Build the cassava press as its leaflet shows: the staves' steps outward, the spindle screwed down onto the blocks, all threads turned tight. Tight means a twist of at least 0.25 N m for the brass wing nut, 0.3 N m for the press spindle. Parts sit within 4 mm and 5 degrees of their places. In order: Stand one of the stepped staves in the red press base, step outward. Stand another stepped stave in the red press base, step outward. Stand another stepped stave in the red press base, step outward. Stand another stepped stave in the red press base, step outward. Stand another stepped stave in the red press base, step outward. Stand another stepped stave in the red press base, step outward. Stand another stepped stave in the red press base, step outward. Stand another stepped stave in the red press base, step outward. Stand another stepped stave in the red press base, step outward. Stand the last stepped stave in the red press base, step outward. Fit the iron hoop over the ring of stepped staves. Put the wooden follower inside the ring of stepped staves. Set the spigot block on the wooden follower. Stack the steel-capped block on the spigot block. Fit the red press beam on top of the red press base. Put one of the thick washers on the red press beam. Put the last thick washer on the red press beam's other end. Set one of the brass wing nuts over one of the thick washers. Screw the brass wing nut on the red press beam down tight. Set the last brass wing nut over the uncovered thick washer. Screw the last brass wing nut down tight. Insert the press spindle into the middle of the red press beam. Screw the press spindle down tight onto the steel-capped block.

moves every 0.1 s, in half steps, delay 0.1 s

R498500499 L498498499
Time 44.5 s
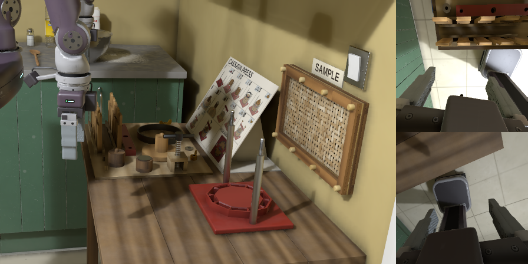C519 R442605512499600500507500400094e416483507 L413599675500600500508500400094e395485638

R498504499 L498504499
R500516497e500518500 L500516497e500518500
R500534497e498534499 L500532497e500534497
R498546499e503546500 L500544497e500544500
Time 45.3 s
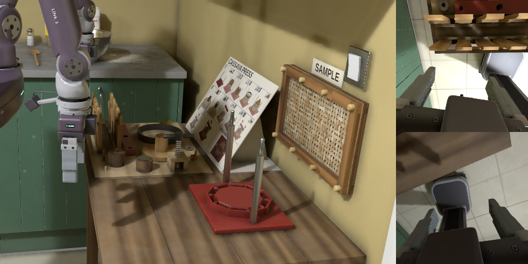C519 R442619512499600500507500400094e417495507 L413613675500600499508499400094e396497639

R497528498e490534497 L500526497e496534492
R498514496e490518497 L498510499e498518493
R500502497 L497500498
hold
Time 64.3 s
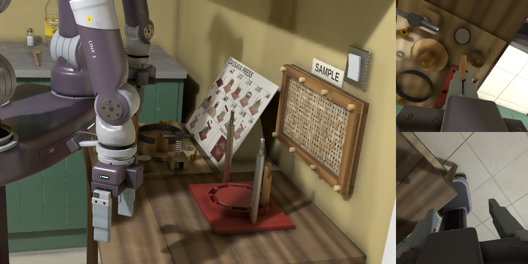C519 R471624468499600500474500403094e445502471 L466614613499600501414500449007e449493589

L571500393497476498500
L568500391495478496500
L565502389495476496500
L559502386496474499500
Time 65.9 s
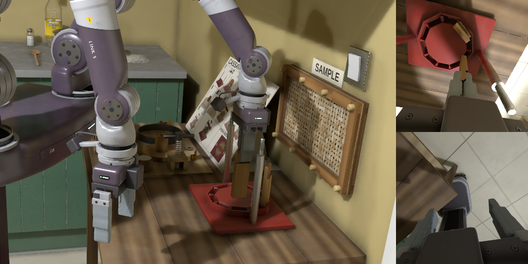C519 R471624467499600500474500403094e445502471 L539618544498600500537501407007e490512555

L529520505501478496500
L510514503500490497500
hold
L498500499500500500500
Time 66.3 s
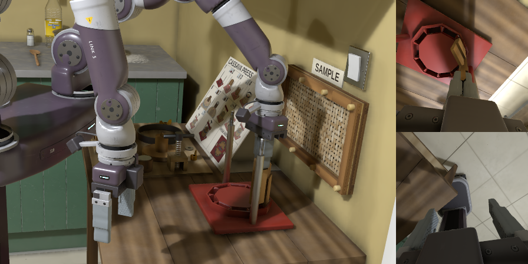C519 R471624467499600500474500403094e445502471 L547621545500600500556500417007e495518555

hold
hold
L497502500
L496506502
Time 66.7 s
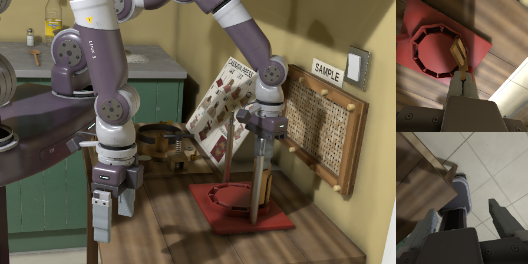C519 R471624467499600500474500403094e445502471 L547622545500600500556500417007e495518555

L496506502
L497506500
L497508500
L497508500
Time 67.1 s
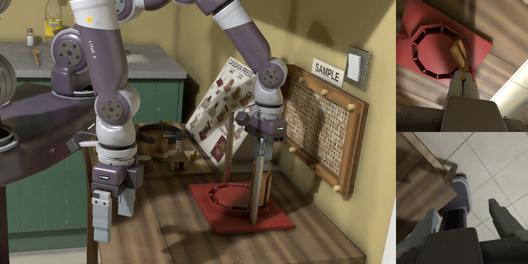C519 R471624467499600500474500403094e445502471 L547624545500600500556500417007e496519555

L497506500
L498506499
L498508499
L497508500
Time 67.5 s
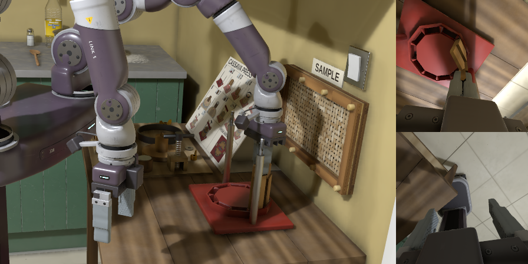C519 R471624467499600500474500403094e445502471 L547626545500600500556500417007e496520555

L497508500
L497506500
L498506499
L498506499
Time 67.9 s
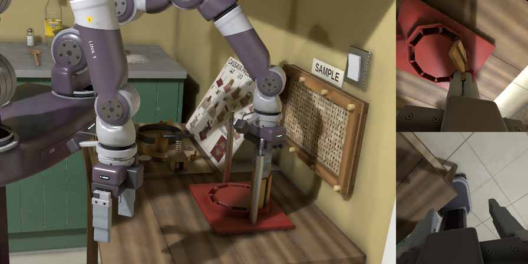C519 R471624467499600500474500403094e445502471 L547628545500600500556500417007e497521555

L497504500
L497500500
hold
hold
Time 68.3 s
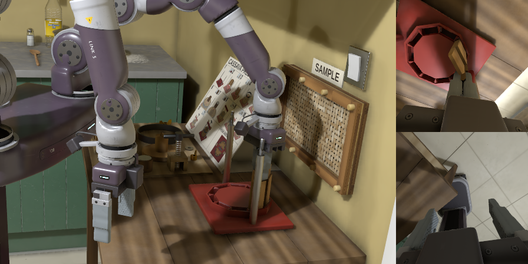C519 R471624467499600500474500403094e445502471 L547629545500600500556500417007e498522555

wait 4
L496500499500500500523
hold
hold
hold
L499490502
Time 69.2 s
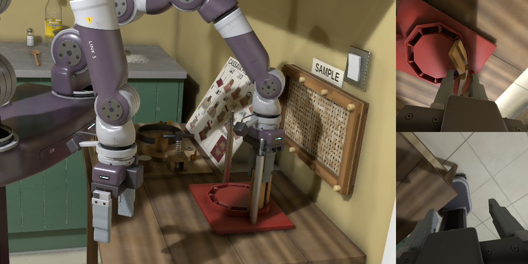C519 R471624467499600500474500403094e445502471 L546629545500600500556500417030e498522554

L499476502
L497458500
L497442500
L499444512500498500503
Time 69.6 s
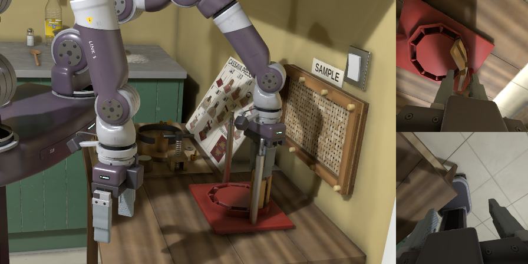C519 R471624467499600500474500403094e445502471 L546624545500600500556500417030e496519555

L499460534500496500500
L498478562499492502500
L499490590499486502500
L496498610502480501500
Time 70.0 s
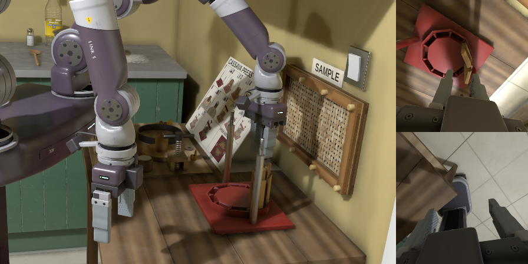C519 R471624467499600500474500403094e445502471 L547615552500600500558500419033e493514560

L493500618502476501500
L485502619500474500500
L476502617501472498500
L464502616503472500500
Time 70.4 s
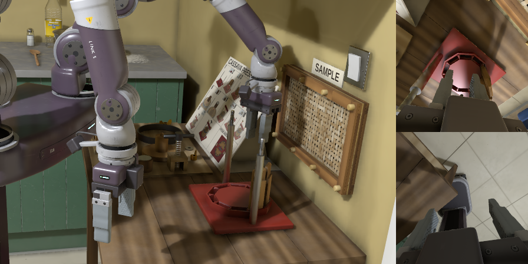C519 R471624467499600500474500403094e445502471 L546616578500600499572500430033e492513573

L452502612503474500500
L443502608503476500500
L432500602502478501500
L424502596502478501500
